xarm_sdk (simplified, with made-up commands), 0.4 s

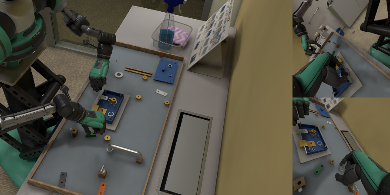R 449 -206 861, 0 0 -100, 82 58 0, 17, tips 15 25 124, 15 69 126, 7 43 74, -10 40 66, -21 39 59. L 363 48 838, 16 -3 -99, 16 99 0, 13, tips 15 -26 124, 16 -66 126, 6 -44 64, -10 -41 57, -22 -40 52. Base. Camera 766 -883 1838, -13 68 -72, 96 27 8
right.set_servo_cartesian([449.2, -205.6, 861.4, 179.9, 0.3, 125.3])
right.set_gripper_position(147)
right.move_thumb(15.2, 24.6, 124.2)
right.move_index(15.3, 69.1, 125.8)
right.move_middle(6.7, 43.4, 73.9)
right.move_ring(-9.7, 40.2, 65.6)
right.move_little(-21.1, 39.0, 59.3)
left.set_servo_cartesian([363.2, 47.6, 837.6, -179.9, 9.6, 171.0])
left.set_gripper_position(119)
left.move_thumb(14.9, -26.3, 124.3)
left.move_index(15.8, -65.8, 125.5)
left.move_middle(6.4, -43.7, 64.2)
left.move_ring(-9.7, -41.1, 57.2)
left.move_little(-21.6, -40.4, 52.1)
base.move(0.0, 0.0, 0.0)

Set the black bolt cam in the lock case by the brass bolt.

right.set_servo_cartesian([449.2, -205.7, 861.8, 179.9, 0.2, 125.3])
right.set_gripper_position(151)
right.move_index(14.4, 68.7, 125.8)
right.move_middle(6.6, 43.5, 74.1)
right.move_ring(-9.7, 40.4, 65.5)
right.move_little(-20.9, 39.1, 58.5)
left.set_servo_cartesian([430.2, -23.6, 835.9, -179.6, 9.4, 180.0])
left.set_gripper_position(3)
left.move_thumb(16.1, -41.1, 120.4)
left.move_index(17.5, -51.8, 121.5)
left.move_middle(6.4, -44.7, 62.4)
left.move_ring(-10.2, -42.4, 55.9)
left.move_little(-21.4, -40.9, 51.5)
base.move(0.0, -0.1, 0.0)
